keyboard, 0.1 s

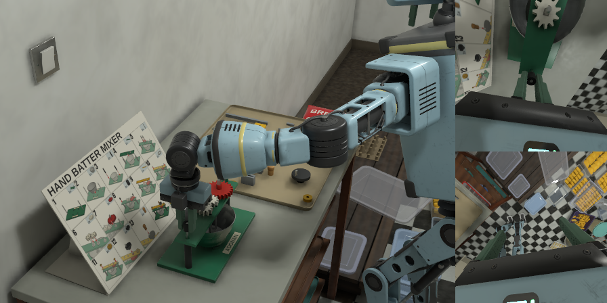R 676 721 2006, 0 100 0, 77 0 64, 110. L -92 919 1125, 0 100 0, 93 0 -38, 16. Base. Camera 1067, 0 53 85, 100 -1 0

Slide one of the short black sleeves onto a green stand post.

L> f2 x7
